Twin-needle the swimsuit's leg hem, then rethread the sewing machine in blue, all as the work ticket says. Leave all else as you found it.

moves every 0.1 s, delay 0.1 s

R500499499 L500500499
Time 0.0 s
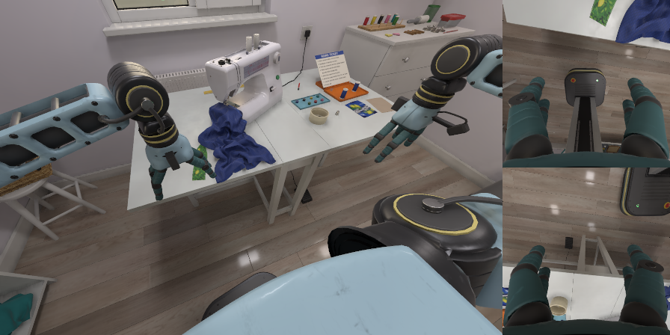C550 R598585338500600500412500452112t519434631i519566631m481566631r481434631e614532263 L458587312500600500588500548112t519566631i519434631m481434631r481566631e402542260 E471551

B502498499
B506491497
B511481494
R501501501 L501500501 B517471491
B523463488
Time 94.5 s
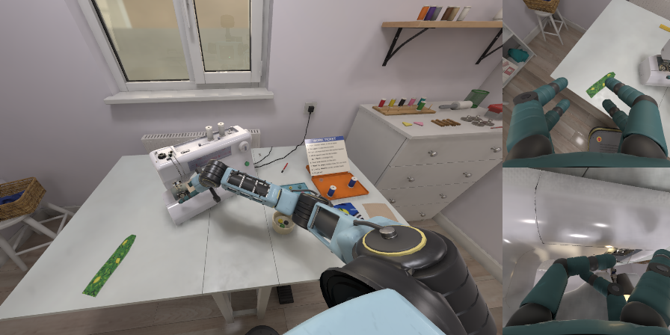C540 R446628373453572550427500431052t518525604i519592615m481497626r481470631e543601319 L380575277460577550578500563051t519534631i519467631m481467631r481533631e384550177 E466540

R512495513511518508500
R511497514512518508500
R508499514513518507500
R506500515513518507500
R503503515512516506500
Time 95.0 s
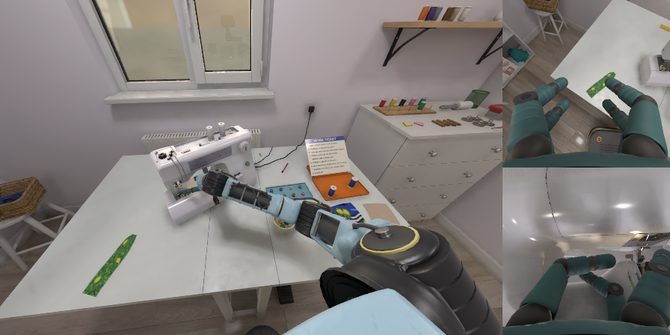C540 R451626380461558572412500452052t518525604i519592615m481496626r481470631e544605315 L380575277460577550578500563051t519534631i519467631m481467631r481533631e384550177 E466540

R499505515510514505500
R495508512507509503500
R492510509
R493510504
R496509501
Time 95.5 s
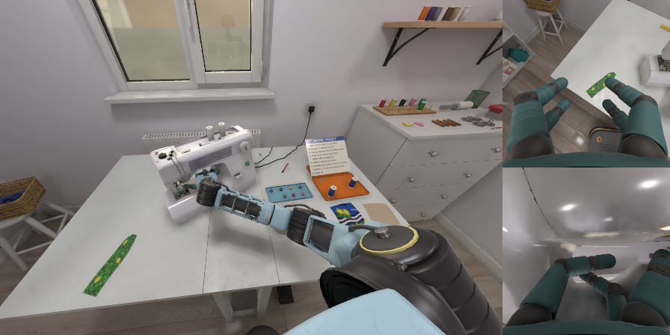C540 R450629386472545585405500469052t518525604i519592615m481496626r481470631e537608312 L380575277460577550578500563051t519534631i519467631m481467631r481533631e384550177 E466540

R500505497
R502502494
R504500492
R506499490
R507497489
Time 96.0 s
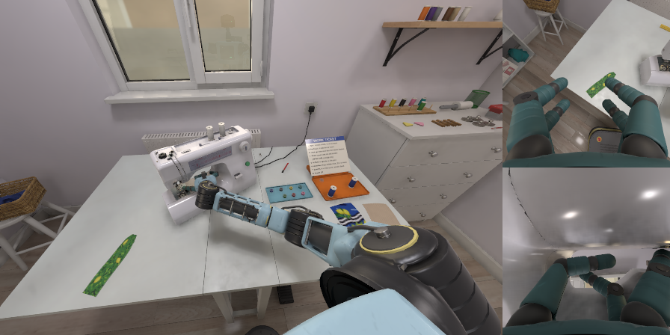C540 R450631385472545585405500469051t518525604i519592615m481496626r481470631e538609311 L380575277460577550578500563051t519534631i519467631m481467631r481533631e384550177 E466540

R508495489
R508492489
R508492490
R509493489
R509495489
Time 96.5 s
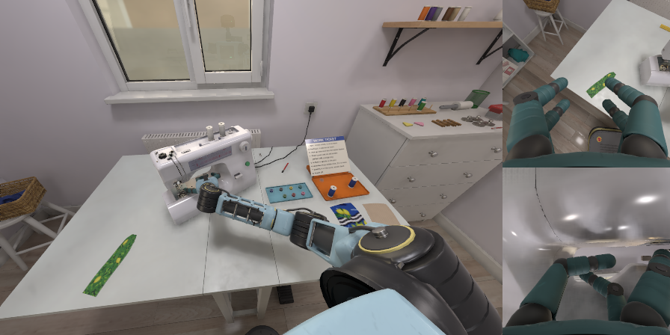C540 R453629381472545585405500469051t518525604i519592615m481496626r481470631e541610310 L380575277460577550578500563051t519534631i519467631m481467631r481533631e384550177 E466540

R508496490
R507497492
Ri500501499
Ri500500499
R501499498
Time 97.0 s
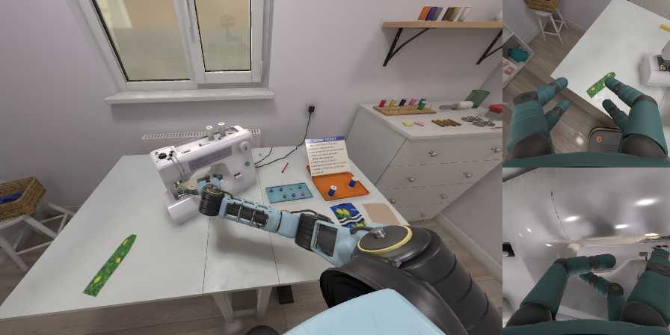C540 R455627377472545585405500469049t518525604i519590617m481496626r481470631e544610309 L380575277460577550578500563051t519534631i519467631m481467631r481533631e384550177 E466540

Ri500499500
Ri500501499
Ri500504496
R502498502i500508493
R504495505
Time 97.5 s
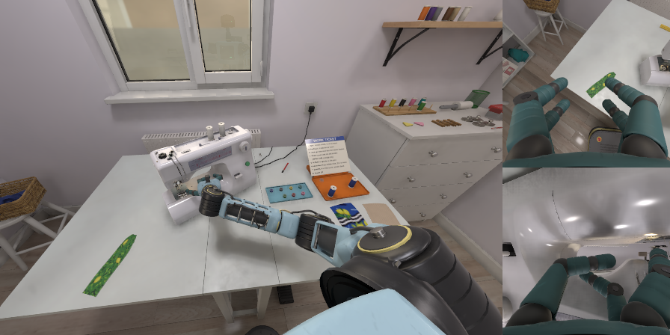C540 R455627377472545585405500469049t518525604i519589617m481496626r481470631e544610309 L380575277460577550578500563051t519534631i519467631m481467631r481533631e384550177 E466540

R505489506
R506482502i500506494
R505481500i500503497
R504487498i500500501
Ri500499501
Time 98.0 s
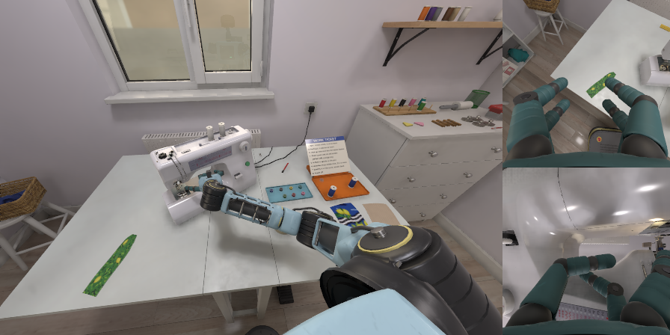C540 R457622378472545585405500469054t518525604i519594613m481496626r481470631e545609311 L380575277460577550578500563051t519534631i519467631m481467631r481533631e384550177 E466540

Ri500497502
Ri500498502
hold
Rt500495506i500495504m500504502r500507500
Rt500481519i500484511m500513505r500514501
Rt500468525i500478515m500515505r500514501
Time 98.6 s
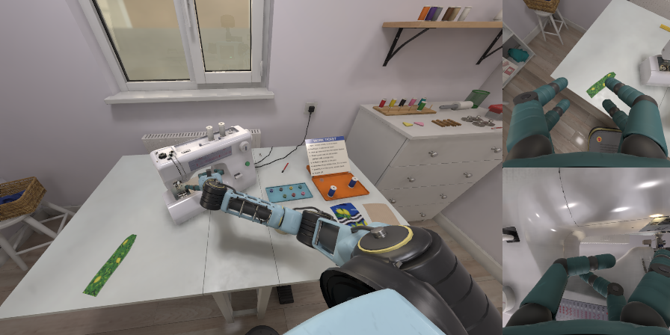C540 R457621378472545585405500469052t518522608i519590617m481498626r481473631e545609311 L380575277460577550578500563051t519534631i519467631m481467631r481533631e384550177 E466540

Rt500469518i500482511r500512500
R501499500t500467511i500476511
Rt500456507i500475509m500503501
Rt500455502i500475507
Rt500455493i500474504
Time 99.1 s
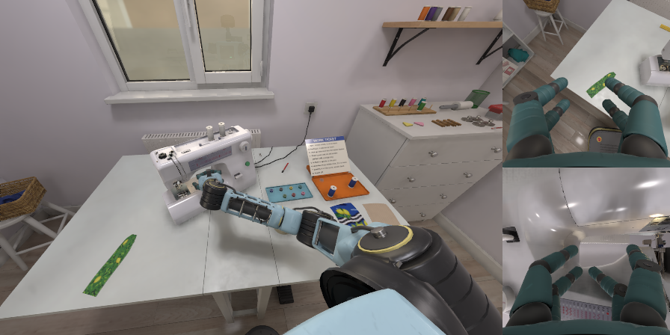C540 R457621378472545585405500469076t518464635i519557635m481511631r481487631e545609311 L380575277460577550578500563051t519534631i519467631m481467631r481533631e384550177 E466540

Rt500457483i500474502
Rt500466483i500474500
Rt500479487i500475497
Ri500475495
Ri500476493
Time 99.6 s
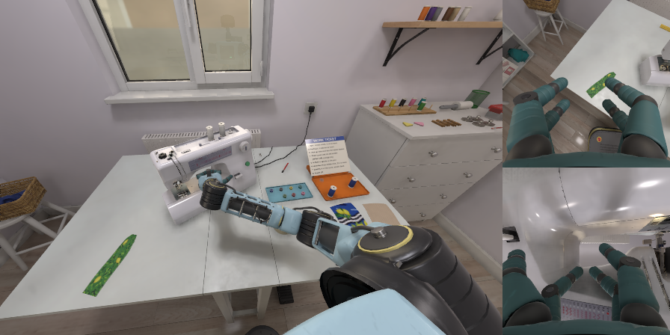C540 R457621378472545585405500469093t518410616i519519636m481512631r481487631e545609311 L380575277460577550578500563051t519534631i519467631m481467631r481533631e384550177 E466540

Ri500477491
Ri500483491
R499500497498500499500i500488492
R495500493494500498500i500492493
R490500488488500496500i500494493
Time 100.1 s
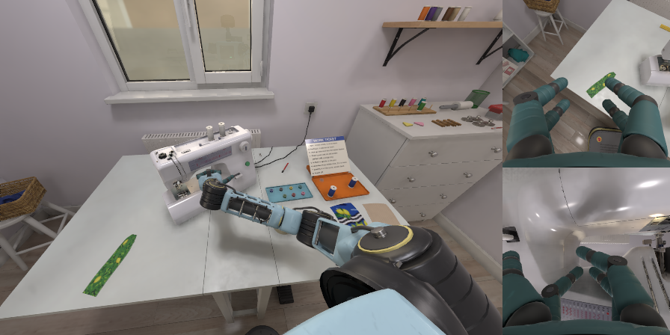C540 R457621378472546584405500469068t518408615i519493626m481512631r481487631e545609311 L380575277460577550578500563051t519534631i519467631m481467631r481533631e384550177 E466540

R485501484483500495500i500495493
R481501481480500494500i500495493
R480501479479500493500i500496493
R479501478478500492500i500496493
R477501477478500492500i500497493
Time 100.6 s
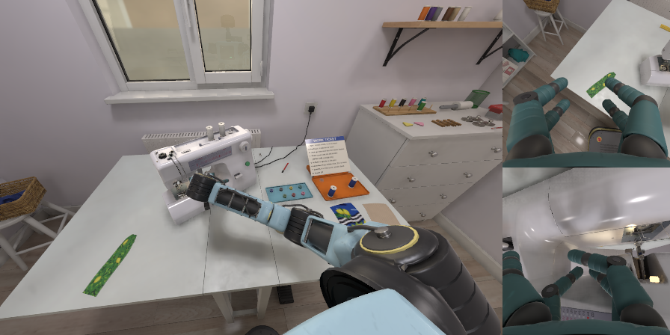C540 R451622372476565572405499469060t518408615i519484616m481512631r481488631e535607312 L380575277460577550578500563051t519534631i519467631m481467631r481533631e384550177 E466540

R473501478481500494500i500497492
R469502480487500496500i500497492
R465503483493500498500i500498492
R464504485i500498492
R470508491i500499492
